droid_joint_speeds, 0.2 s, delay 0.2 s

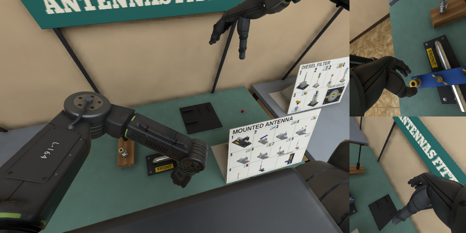R joints 141 70 -110 120 -77 72 -154, 440 -243 518, 0 1 -100, 91 42 0, 81, tips 13 -10 103, 18 89 104, 3 90 105, -11 90 102, -24 88 86. L joints 78 -8 -114 111 81 -80 -123, 238 -84 143, 18 -37 -91, 40 -82 41, 37, tips 12 -15 104, 19 -64 105, 5 -64 106, -8 -34 55, -18 -33 50. Torso joints 910. Base. Head -14 55. Camera 123 -21 710, 56 -14 -82, -24 -97 0

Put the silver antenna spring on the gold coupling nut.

[0.01, 0.01, 0.01, -0.01, 0.01, 0.01, -0.02, 0.00, 0.000, 0.000, 0.000, 0.000, 0.000, 0.000, 0.000, 0.000, 0.000, 0.000, 0.000, 0.000, 0.000, 0.000, 0.000, 0.36, 0.44, -0.23, 0.26, 0.39, 0.54, 0.78, 0.55, 0.000, 0.000, 0.000, 0.000, 0.000, 0.000, 0.000, 0.000, 0.000, 0.000, 0.000, 0.000, 0.000, 0.000, 0.000, -0.006, 0.000, 0.000, 0.00, 0.00, 0.00]
